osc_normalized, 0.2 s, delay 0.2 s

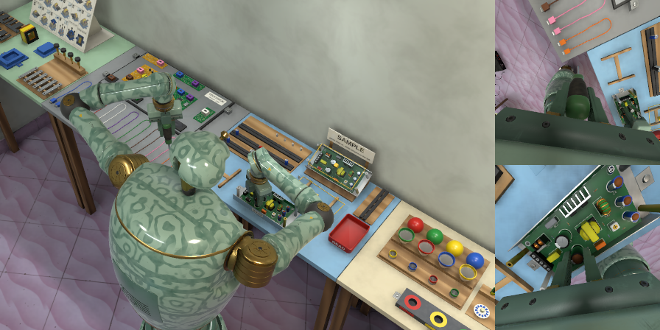R 448 33 45, 0 0 -100, -42 -91 0, 20. L 339 357 257, 0 -1 -100, 79 -61 0, 29. Base. Camera -539 -695 1602, 52 41 -75, 64 -77 2

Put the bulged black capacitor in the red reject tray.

[0.037, -0.075, 0.149, 0.000, 0.000, 0.000, 0.99, 0.000, 0.000, 0.000, 0.000, 0.000, 0.000, 0.65, 0.000, 0.000, 0.000]
